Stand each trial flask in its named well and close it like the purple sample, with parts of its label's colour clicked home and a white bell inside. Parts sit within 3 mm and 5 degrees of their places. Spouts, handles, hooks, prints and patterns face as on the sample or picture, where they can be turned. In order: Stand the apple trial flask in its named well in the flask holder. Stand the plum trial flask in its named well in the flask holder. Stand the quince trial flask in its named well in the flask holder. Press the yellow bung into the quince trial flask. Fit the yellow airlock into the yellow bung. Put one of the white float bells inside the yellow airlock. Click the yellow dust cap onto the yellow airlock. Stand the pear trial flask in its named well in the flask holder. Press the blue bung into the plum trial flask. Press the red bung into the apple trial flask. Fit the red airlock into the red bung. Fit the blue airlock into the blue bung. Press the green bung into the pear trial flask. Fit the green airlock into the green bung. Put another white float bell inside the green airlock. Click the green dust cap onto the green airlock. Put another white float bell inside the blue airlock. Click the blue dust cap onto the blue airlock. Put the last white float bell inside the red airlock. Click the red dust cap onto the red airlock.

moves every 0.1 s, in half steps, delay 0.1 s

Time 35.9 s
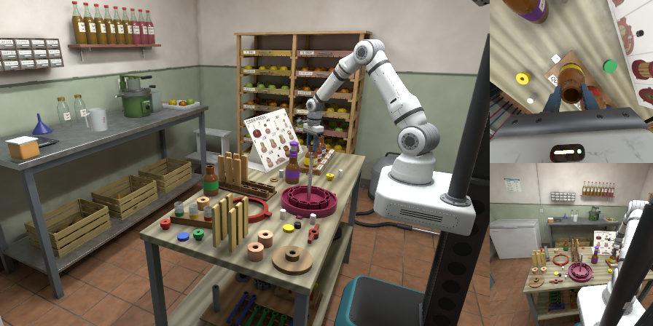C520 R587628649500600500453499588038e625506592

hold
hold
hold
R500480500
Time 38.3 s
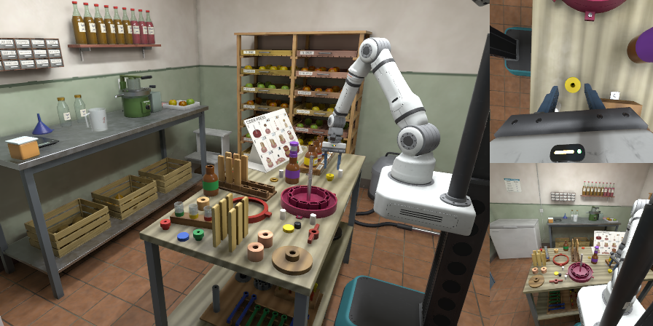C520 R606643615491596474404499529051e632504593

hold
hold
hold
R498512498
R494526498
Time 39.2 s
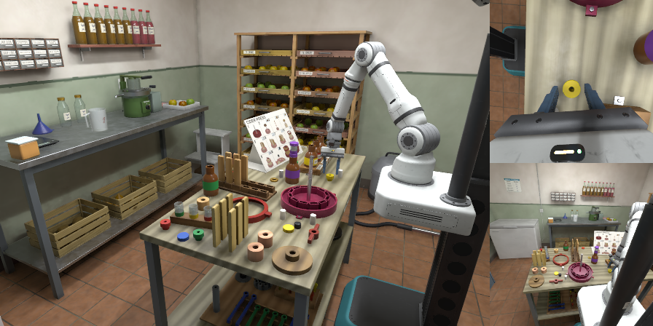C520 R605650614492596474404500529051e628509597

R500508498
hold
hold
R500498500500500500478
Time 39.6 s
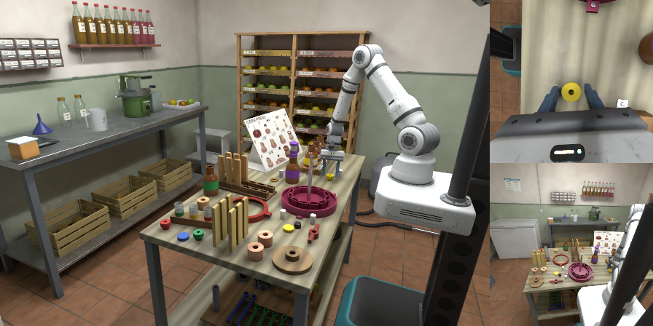C520 R605653614492596474404500529051e627510599

hold
hold
hold
hold
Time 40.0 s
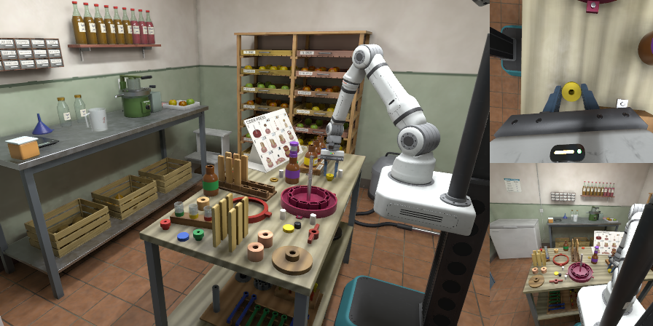C520 R605653614492596474404500529037e627510599

hold
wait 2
R500482502
R500462508
R495438520
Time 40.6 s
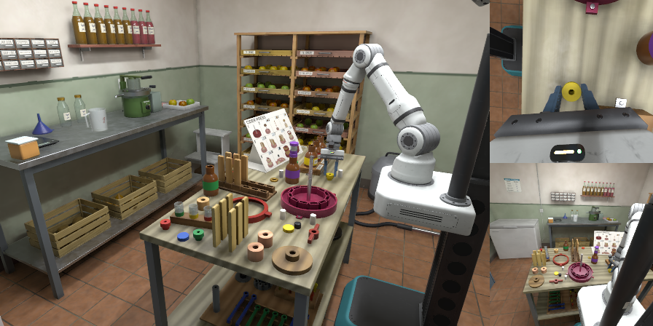C520 R605651614492596474404500529037e627510598

R489424534
R484412543
R484410549
R482410553
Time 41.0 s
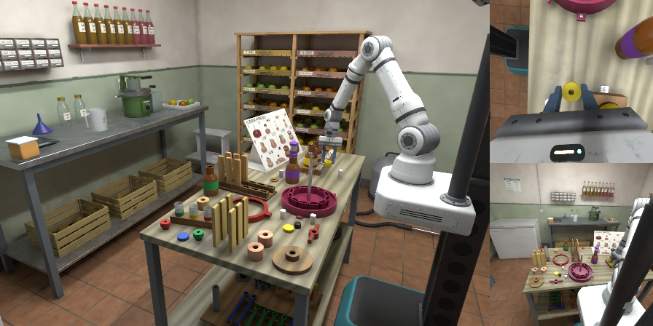C520 R603635621492596474404500529037e632502591

R479414559
R475418563
R473426569
R467438579
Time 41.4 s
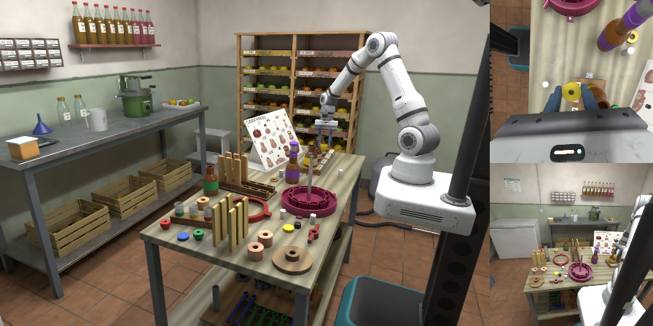C520 R598617634492596474404500529037e635499588

R464454585
R469470581
R475482569
R482494547
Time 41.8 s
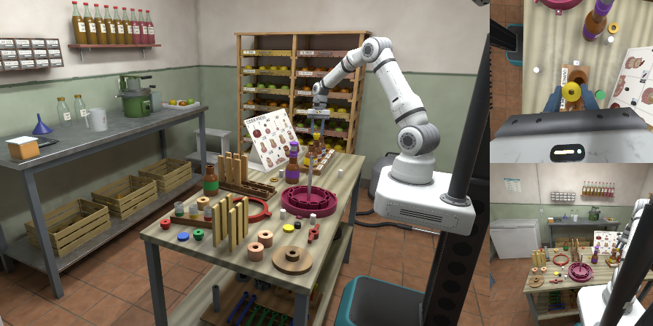C520 R592608650492596474404500529037e633503593

R487504527
R492508512
R496508502
R500504498
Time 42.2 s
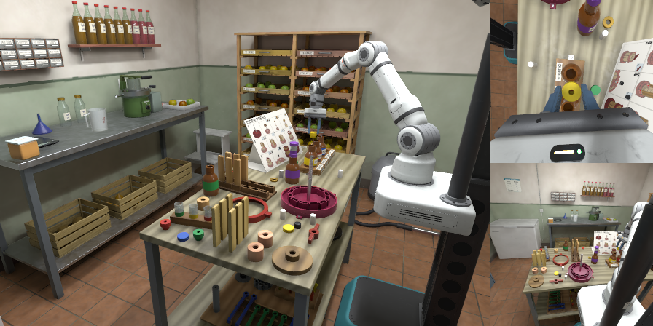C520 R590609655492596474404500529037e631508598

hold
hold
hold
R497508486
R493516472
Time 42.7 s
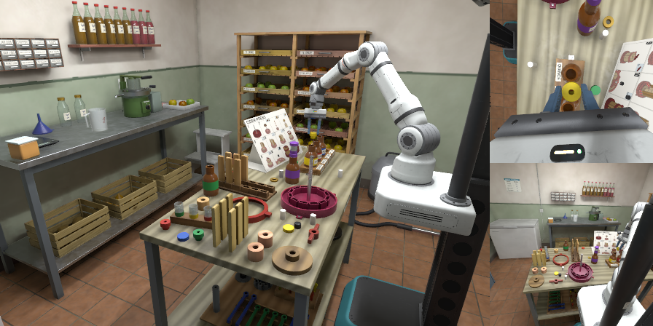C520 R590609655492596474404500529037e631508598

R490524462
R490528464
R493528476
R499526488
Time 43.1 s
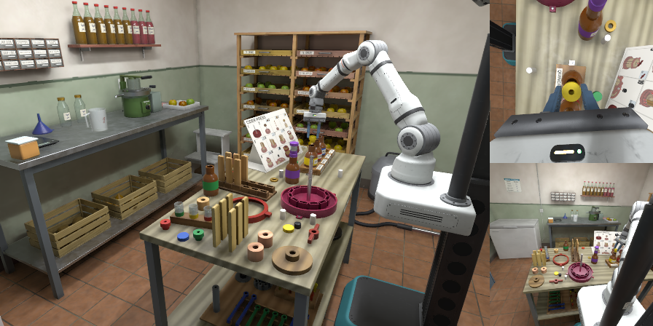C520 R588614649492596474404500529037e630506596

R500524498
R500524500
R500520500
R502518498
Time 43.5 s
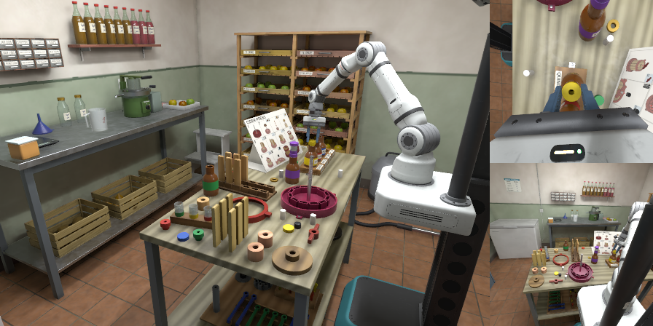C520 R587619647492596474404500529037e629508597

hold
hold
hold
R500520496
R500528494
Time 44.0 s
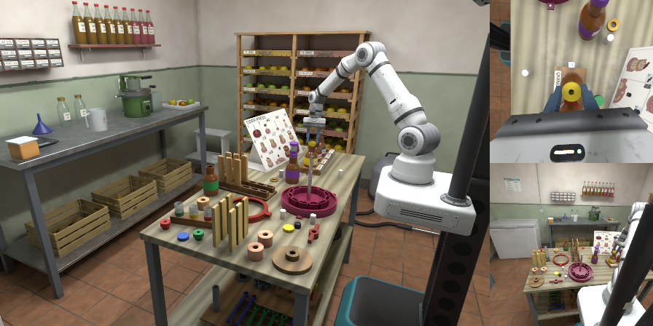C520 R587619647491596474404499529037e629508597

R498532494
R498536492
R498538492
R498532494
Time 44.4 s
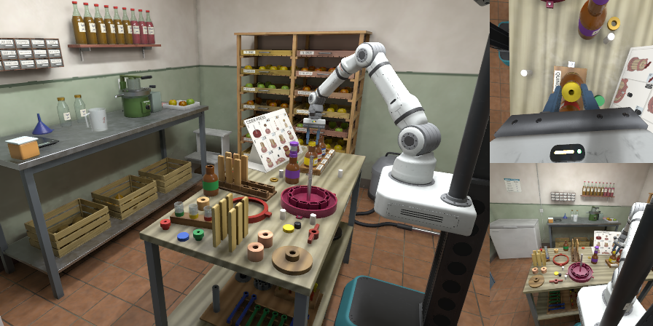C520 R587621647491596475405499530038e628509598

R500514496
R500500498
R502494500
R502490500
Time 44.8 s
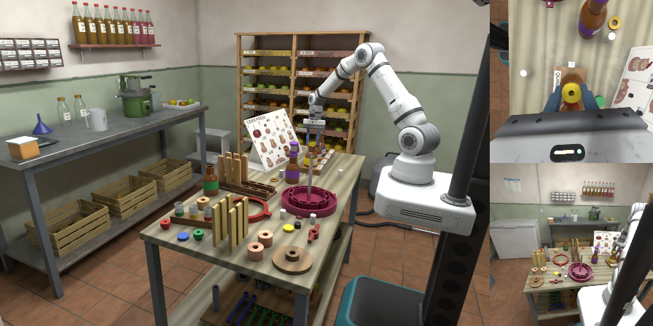C520 R587622647492596475405500530037e628509597

R500494500
R500500500498500500500
hold
hold
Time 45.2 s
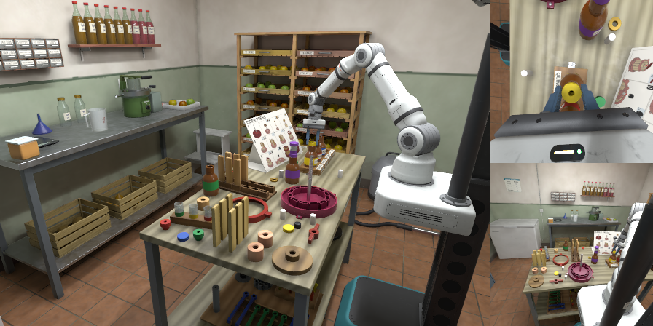C520 R587622647492596474404500529037e628509598

hold
R500502500
hold
R500504500
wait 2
R502504500500500500511
hold
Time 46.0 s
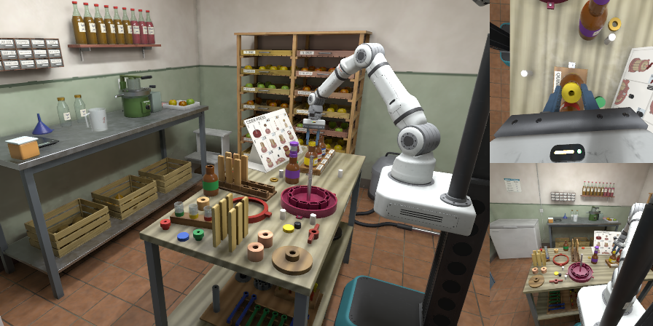C520 R587622647492596473404500529037e628509598

hold
R500502500
hold
hold
hold
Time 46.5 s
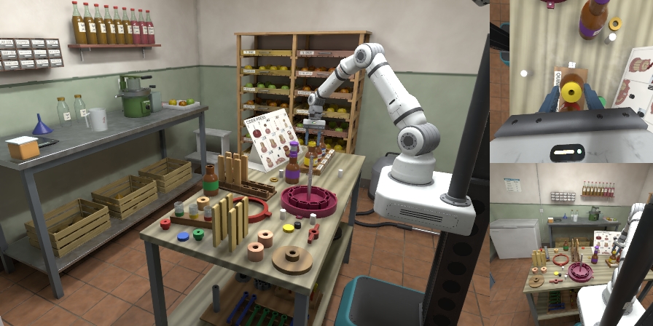C520 R587622647492596473404500529048e628509598

hold
R500484500
R496466500
R476458493500502500500
R451462484500504500500
R425466473498508500500
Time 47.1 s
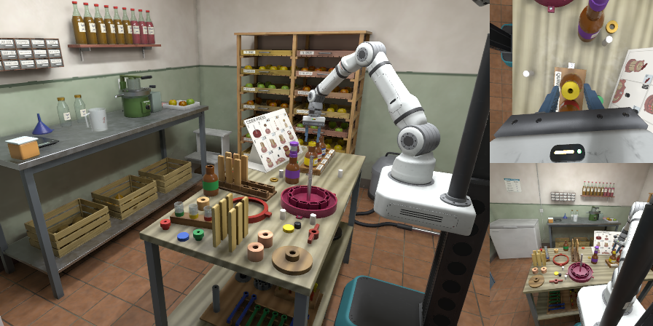C520 R586617647492596474405500530048e628507596

R407466466496512502500
R400470458496514502500
R398474452496516502500
R398478444494518502500
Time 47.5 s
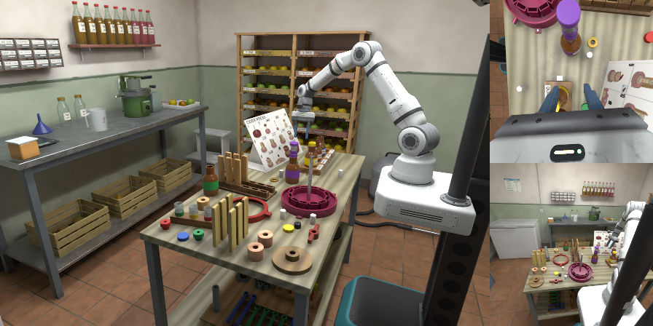C520 R568610640489596472407500537048e622507592

R402482440494518504500
R407486434496518504500
R411490428496518504500
R415494422496518504500
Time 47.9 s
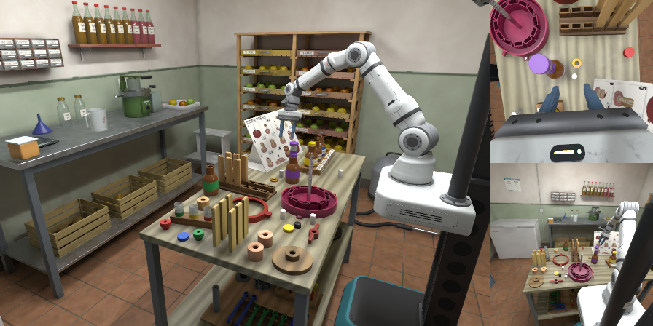C520 R548606628484594471412500548048e614508586

R419498419496518504500
R424500415496518504500
R428502411494518504500
R430506409494518504500
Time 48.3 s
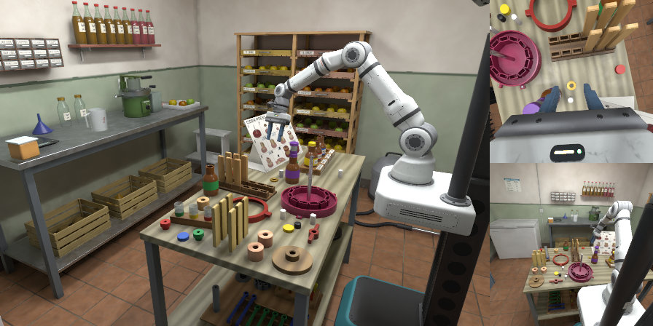C520 R531606612479593471419500559048e608507579

R432508409496518504500
R432510407496518504500
R436512407496518504500
R436516409496518504500
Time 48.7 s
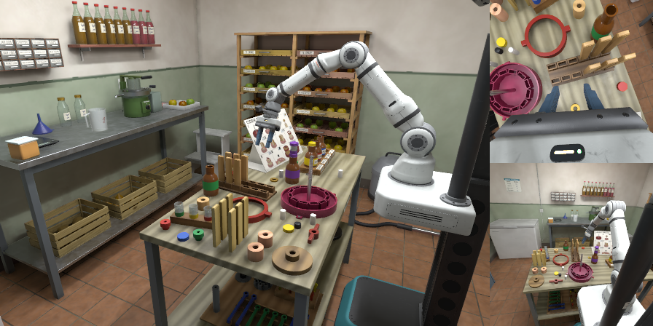C520 R516607593473592471427500569048e603508570

R436516409498516506500
R434516407498516506500
R434516407496518506500
R434518409496518504500
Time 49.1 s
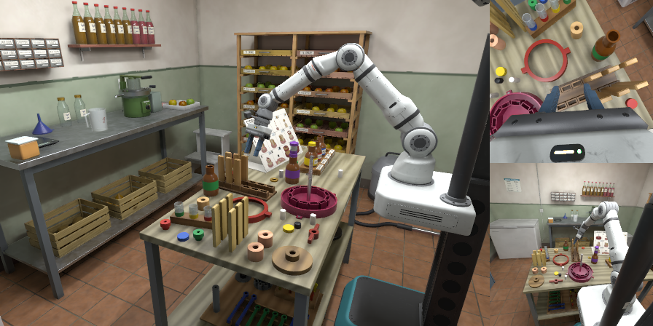C520 R503611574467590473436500577048e597509562

R434520411496518504500
R432522413498518506500
R430524413498518506500
R428524415498518506500
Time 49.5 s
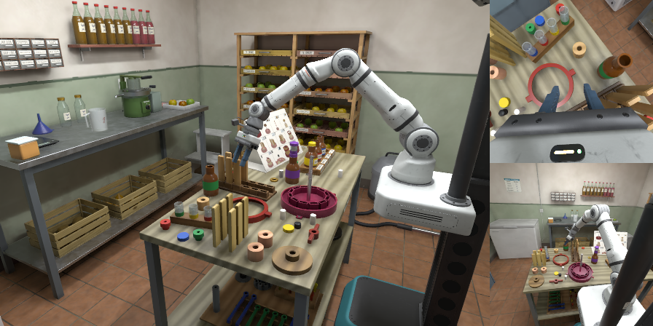C520 R489615556461589475447500585048e589514553

R427524417498518506500
R427524417498518506500
R427526417498516506500
R425528419498516506500
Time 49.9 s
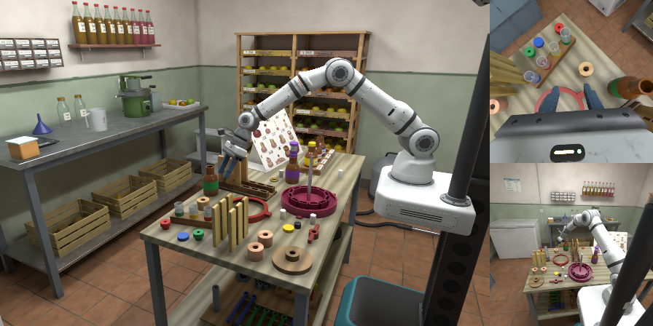C520 R474620539455587479458500591048e581523544

R425530423498514504500
R431530429498510504500
R440530439498508502500
R458524458500504502500
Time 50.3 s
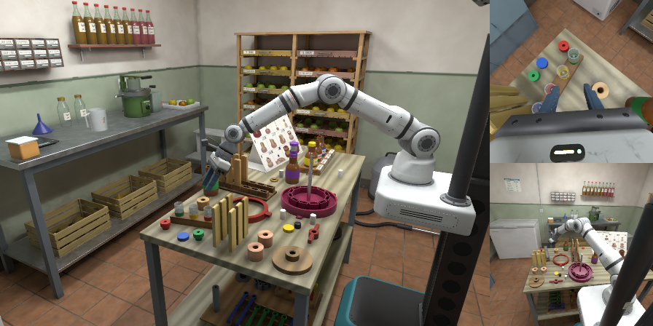C520 R459626523451585483467500594048e572537535

R473518473500502502500
R487510487
R494506494
R498504498
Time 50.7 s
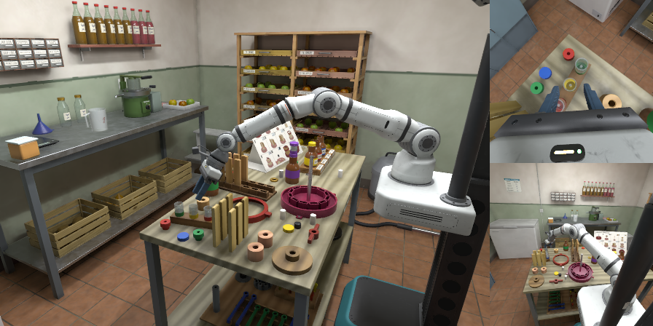C520 R452630516450585484469500595048e568546531

hold
hold
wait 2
R496516496
R490534492
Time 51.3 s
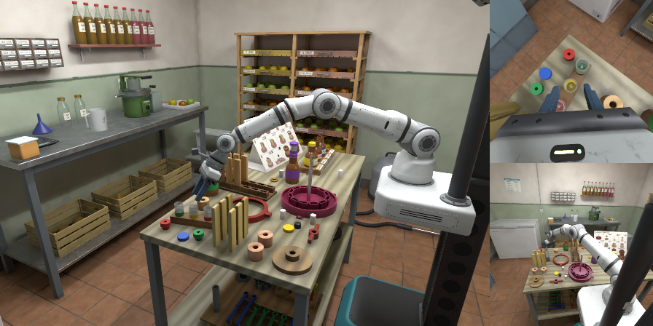C520 R452631516450585483469500595048e568547531

R486550489
R486550493
R490538496
R494524498
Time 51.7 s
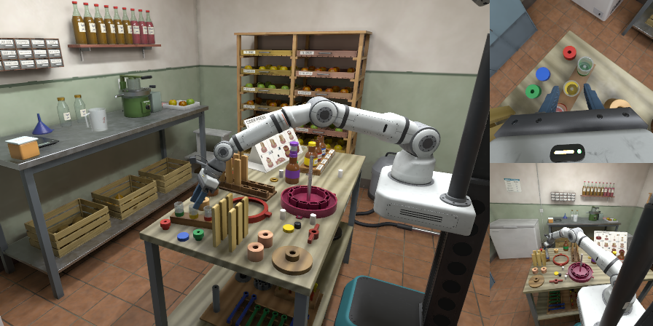C520 R449639514450585483469500595048e565555530

R496510500
hold
R500500500
R502500500500500500478
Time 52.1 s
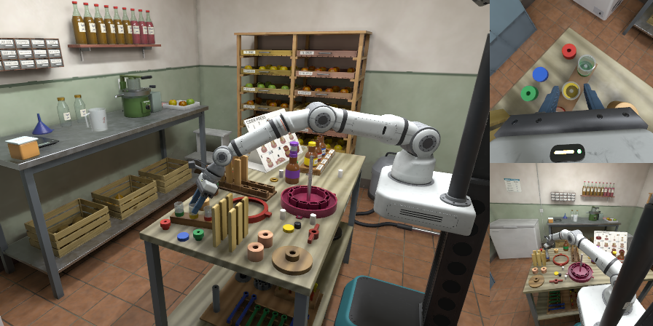C520 R448643514450585483469500595048e564559530

hold
R500498500
hold
hold
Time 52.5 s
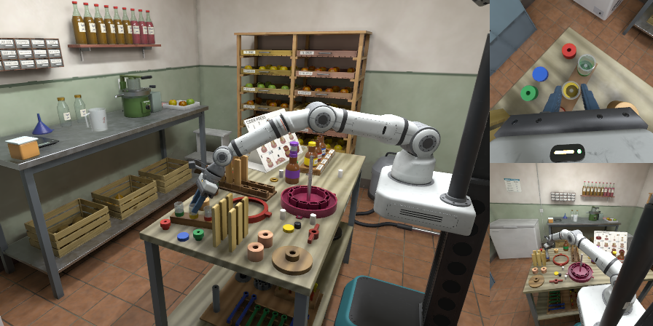C520 R449643514450585483469500595034e564559530

hold
R500500500500500500492
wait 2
R500480500
R502460502
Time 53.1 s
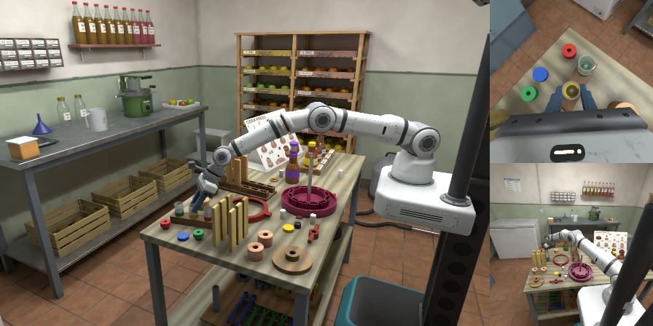C520 R449643514450585483469500595033e564559530

R506448506
R515452515
R533454531
R552450550
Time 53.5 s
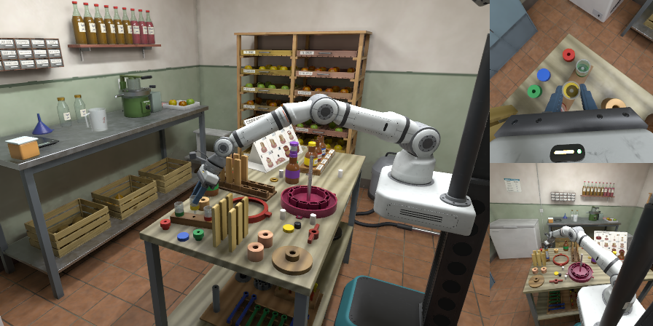C520 R450633516450585483469500595033e566552531

R567448565
R573448573
R575450575
R577452577
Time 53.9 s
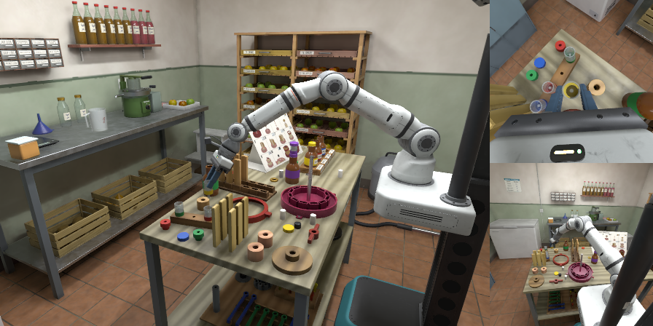C520 R464623529449585483469500595033e575532537

R577454577
R575456577
R575456579
R577458579
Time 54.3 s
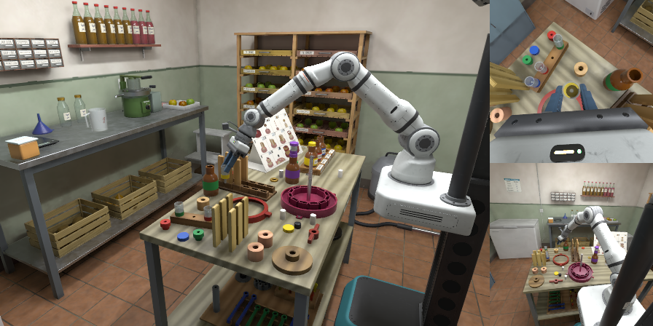C520 R479614545449585483469500595033e586516545

R577460579
R575462579
R575462581
R575464583
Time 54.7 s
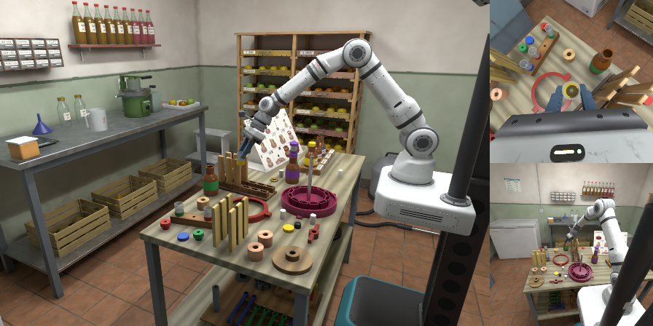C520 R495605561449585483469500595033e598505552

R575468583
R574472585
R574476587
R574478587
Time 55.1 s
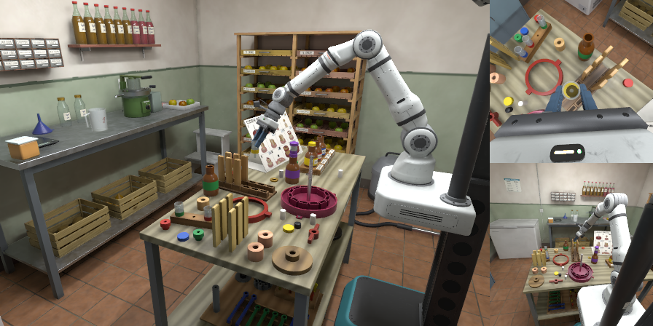C520 R511599579449585483469500595033e610498558

R572482587
R572486589
R572490591
R574494591
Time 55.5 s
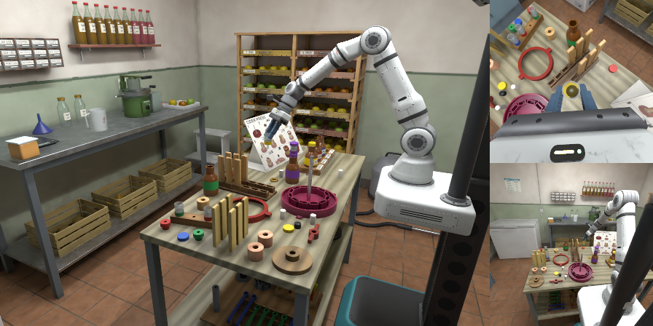C520 R526596597450585483469500595033e619495564

R574498589
R574500587
R576500585
R580500585
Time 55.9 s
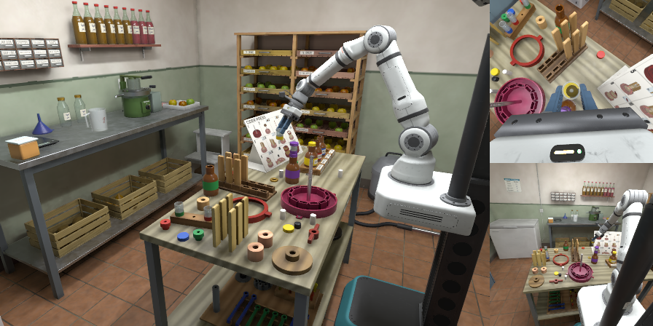C520 R541595615450585483469500595033e626494570

R585498582
R587498578
R589496574
R589496570
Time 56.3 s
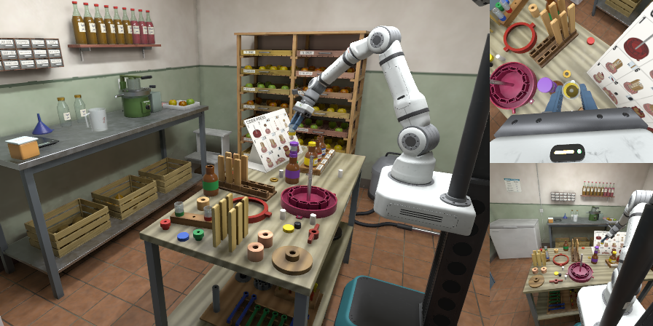C520 R559595631450585483469500595033e633494577

R585498564
R576502555
R556504538
R537506524
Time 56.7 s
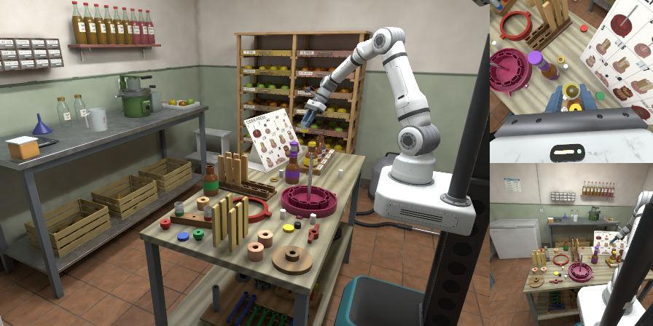C520 R576595644450585483469500595033e639495582

R522506511
R510506506
R504504502
hold
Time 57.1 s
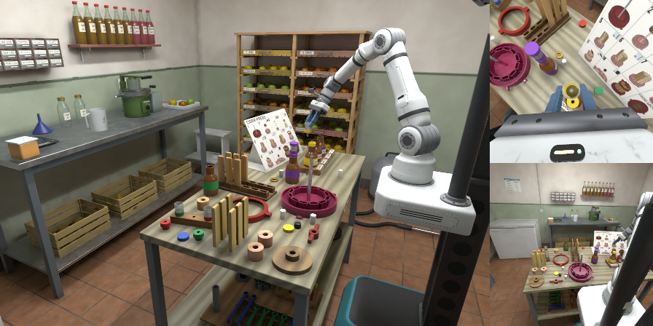C520 R580596646450585483469500595033e641495584

hold
hold
R514510503
R528522507
R538532510
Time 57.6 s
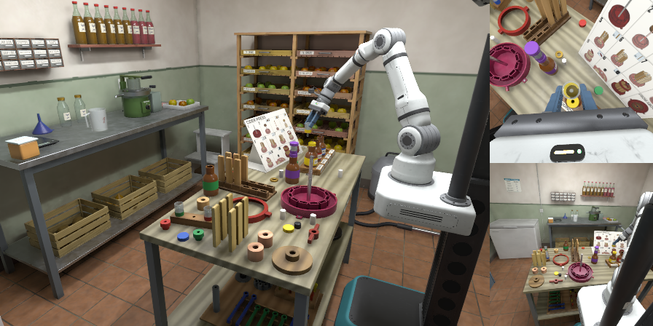C520 R580597646450585483469500595033e641496585

R534536509
R522536505
R508530500
R500528500
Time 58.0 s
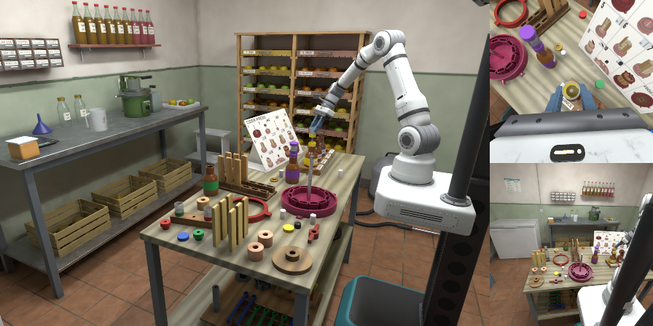C520 R587604648450585483469500595033e643497588

R498530500
R500528500
R500520498
R500510498
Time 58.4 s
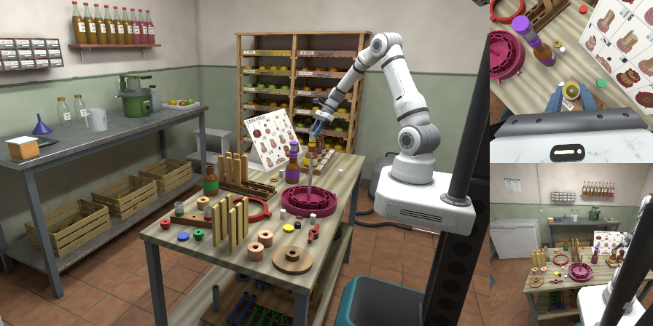C520 R587609648450585483469500595033e641499591

hold
hold
R498510500
R496518498
R494524498
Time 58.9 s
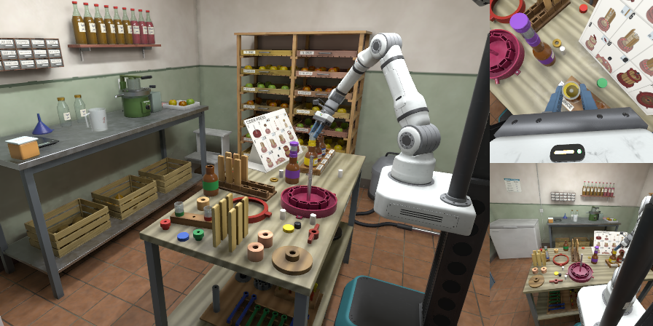C520 R587610648450585483469500595033e641500592

R492530496
R490530496
R492528496
R494518498
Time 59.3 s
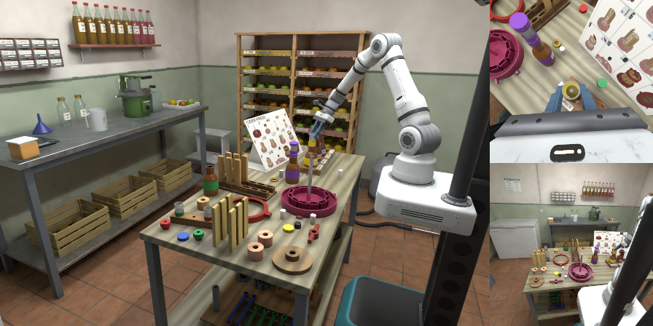C520 R587611648449585484469500595033e641500592

R498506498
R498500498
R500498498
R500500498
